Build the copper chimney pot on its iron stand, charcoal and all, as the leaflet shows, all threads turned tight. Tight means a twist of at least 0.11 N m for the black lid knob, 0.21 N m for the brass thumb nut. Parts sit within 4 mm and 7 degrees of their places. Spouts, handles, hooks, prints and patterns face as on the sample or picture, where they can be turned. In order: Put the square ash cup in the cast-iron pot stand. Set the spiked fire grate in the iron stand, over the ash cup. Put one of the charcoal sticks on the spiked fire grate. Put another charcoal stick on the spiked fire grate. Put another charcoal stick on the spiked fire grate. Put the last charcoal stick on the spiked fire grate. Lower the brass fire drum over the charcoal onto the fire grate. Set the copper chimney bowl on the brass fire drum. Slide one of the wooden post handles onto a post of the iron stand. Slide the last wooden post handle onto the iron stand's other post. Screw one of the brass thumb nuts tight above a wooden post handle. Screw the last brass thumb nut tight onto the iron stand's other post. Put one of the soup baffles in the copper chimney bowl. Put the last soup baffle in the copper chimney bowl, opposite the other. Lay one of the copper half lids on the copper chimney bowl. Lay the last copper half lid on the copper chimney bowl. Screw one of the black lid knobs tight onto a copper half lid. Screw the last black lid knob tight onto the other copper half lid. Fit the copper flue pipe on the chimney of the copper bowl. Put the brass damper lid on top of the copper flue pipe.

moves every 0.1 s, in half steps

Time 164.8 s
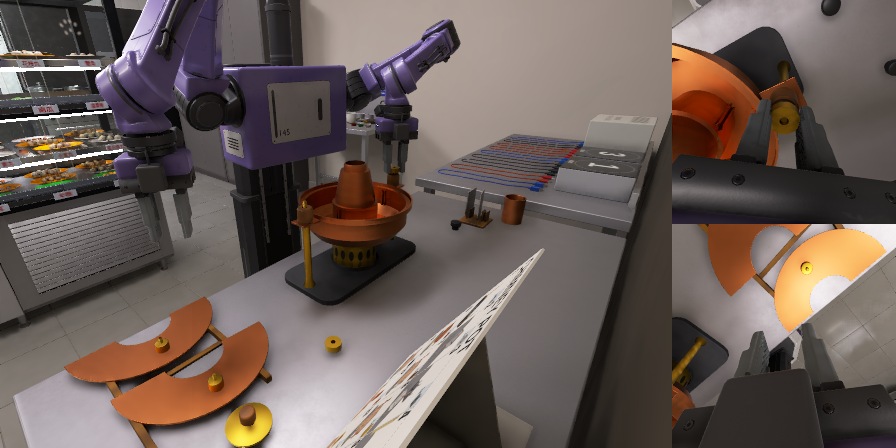C525 R433563373500600500403500476036e442456439 L536565465500600500599500516027e578486535

hold
hold
L500498502500486500500
L500498502500466500513
L500498502500430500500
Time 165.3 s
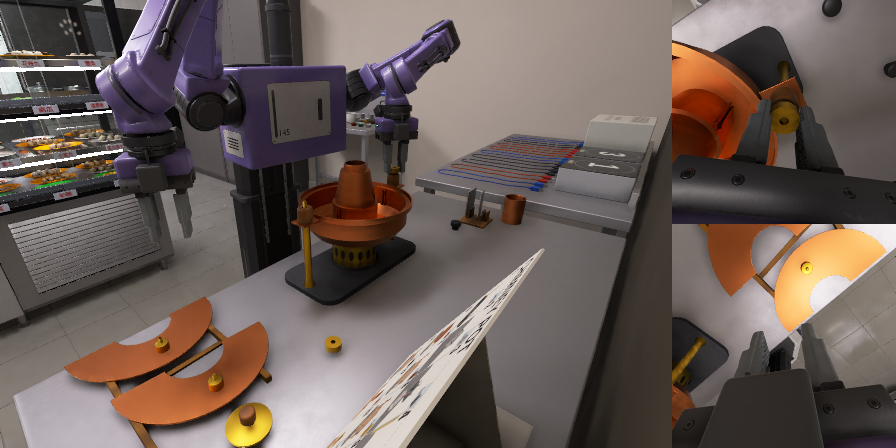C525 R433563373500600500403500476036e442456439 L536565465500600500598500521028e578486535

L500498502500394500500
L500500500500370500500
L500500500500360500500
L500500500500356500500
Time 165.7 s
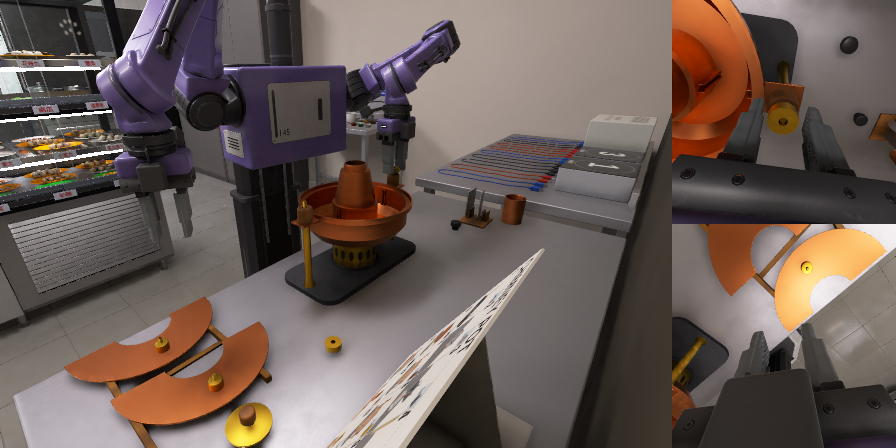C525 R433563373500600500403500476036e442456439 L536565466500600500566500575040e578487535

L500500500500356500500
L500500500500356500500
L500500500500356500500
L500500500500356500500
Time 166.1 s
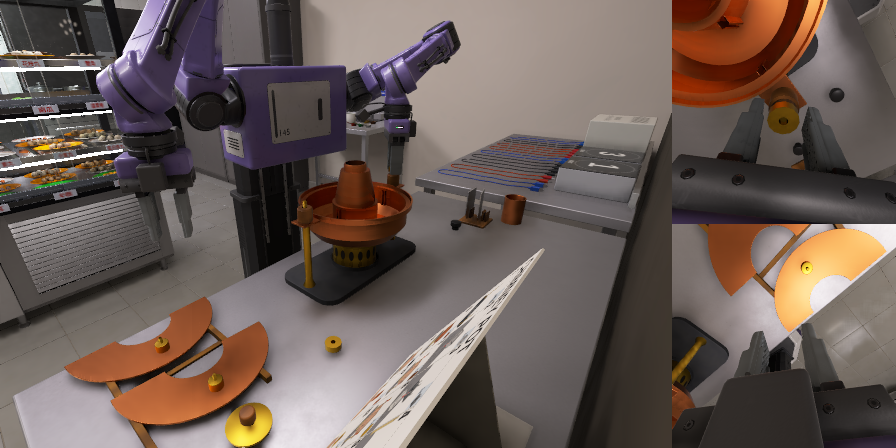C525 R433563373500600500403500476036e442456439 L536565466500600500491500600040e578487535

L500500500500354500500
L500500500500354500500
L500500500500356500500
L500500500500356500500
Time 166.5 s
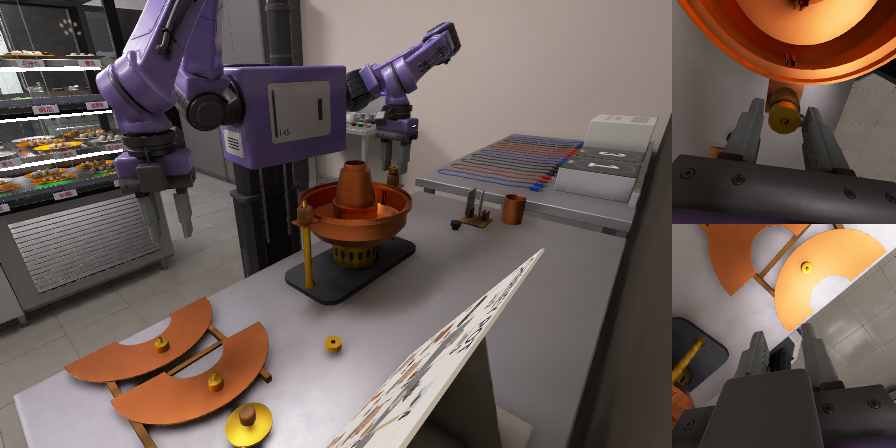C525 R433563373500600500403500476036e442456439 L536565465500600500422500562040e578488535

L500500500500356500500
L500500500500356498500
L498500500500356498500
L498500500500356498500
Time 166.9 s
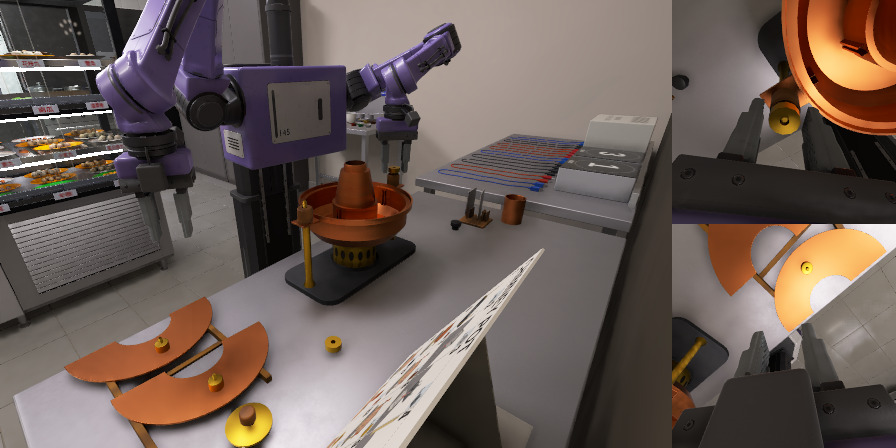C525 R433563373500600500403500476036e442456439 L536565465500600500401500486040e579488534

L500500500500356500500
L500500500500356500500
L500500502500354500500
L500500502500354500500
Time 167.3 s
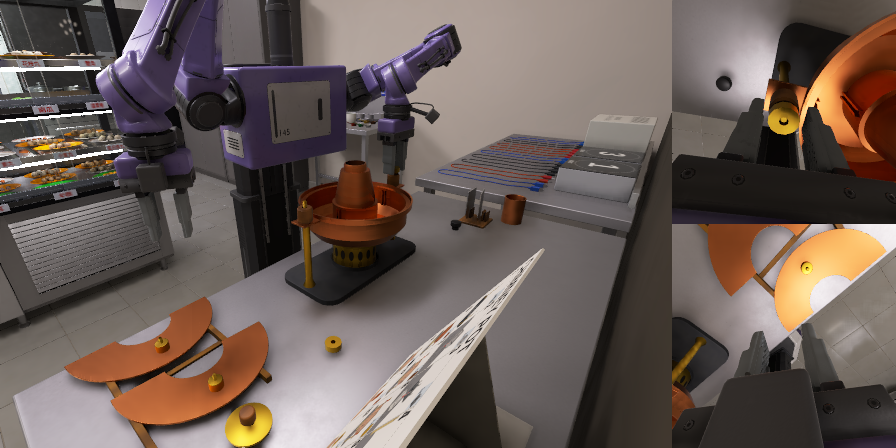C525 R433563373500600500403500476036e442456439 L536565465500600500441500419040e579489535

L500500502500354500500
L500500500500356500500
L500500500500356500500
L500500500500356500500
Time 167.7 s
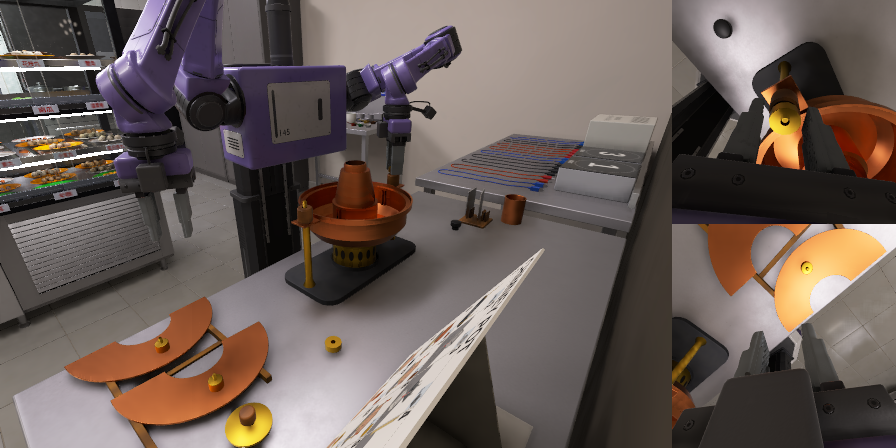C525 R433563373500600500403500476036e442456439 L536565466500600500519500402040e579490535

L500500500500360500500
L500500500500388500500
L500500500500422500477
L500500500500468500500
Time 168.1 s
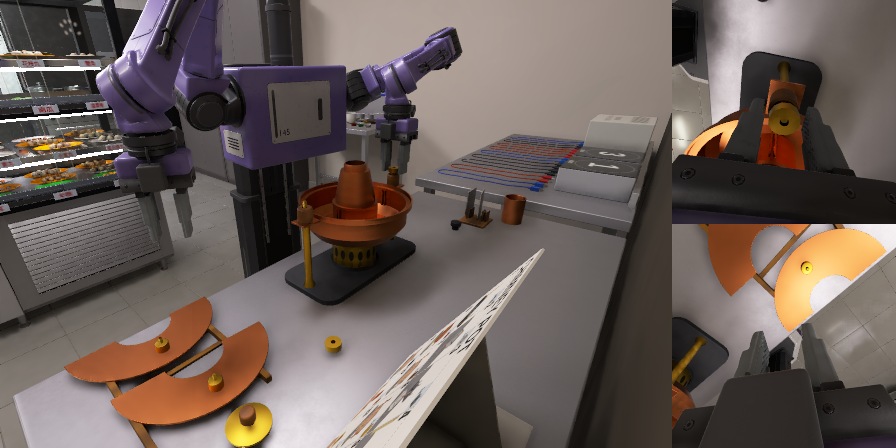C525 R433563373500600500403500476036e442456439 L536565465500600500575500434028e580491535

L500500500500510500500
L500500500500562500500
L500500500500602500500
L500500500500630500500
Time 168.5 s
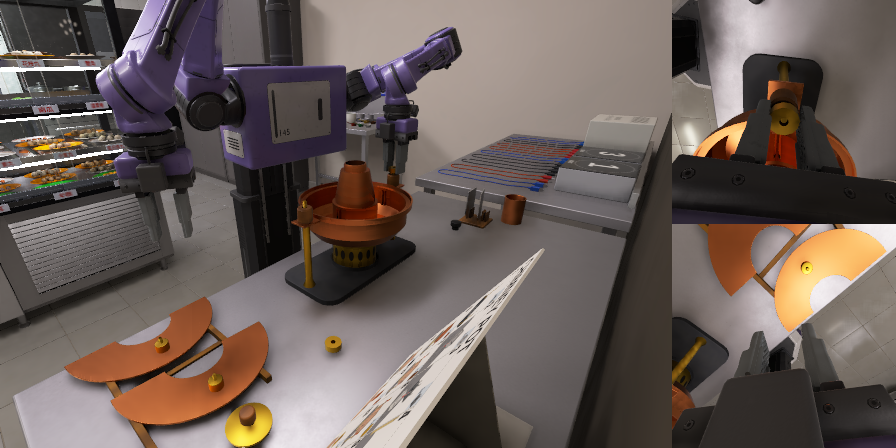C525 R433563373500600500403500476036e442456439 L536565465500600500560500420028e580491535

L500500500500640500500
L498500500500644500500
L498500500500644500500
L498500502500644500500
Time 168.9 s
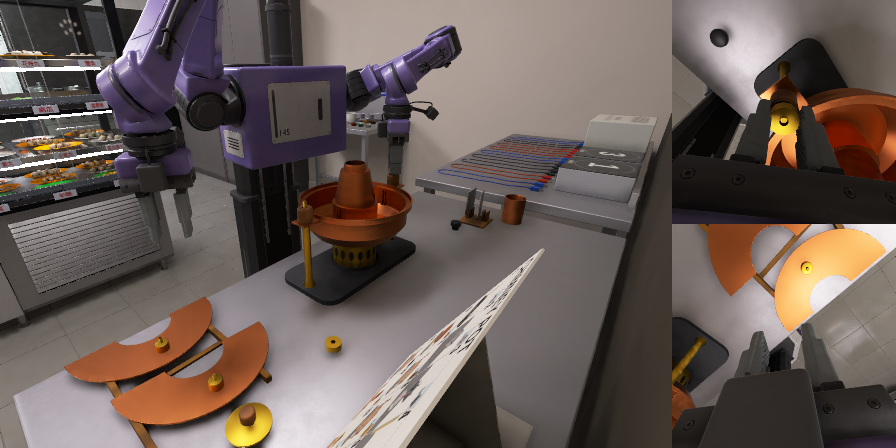C525 R433563373500600500403500476036e442456439 L536565465500600500486500401028e579490535

L498500502500644500500
L498500502500646500500
L500500502500646500500
L500500500500644500500
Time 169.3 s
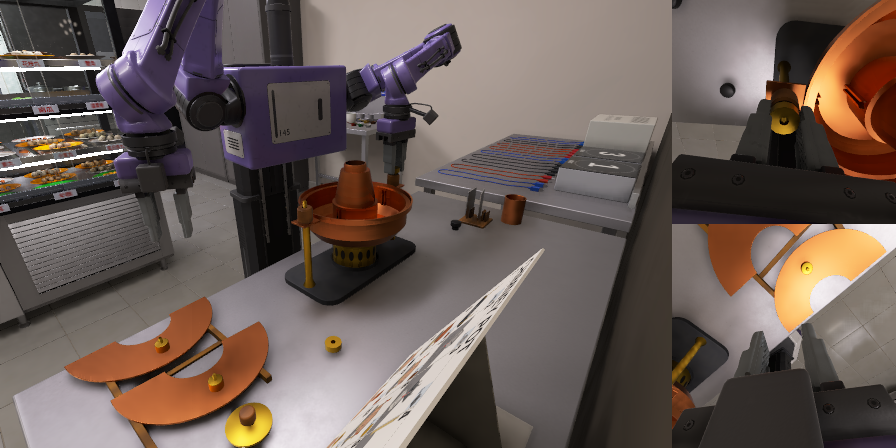C525 R433563373500600500403500476036e442456439 L536565465500600500418500442027e579489535

L500500500500644500500
L500500500500644500500
L500500500500646500500
L500500500500646500500
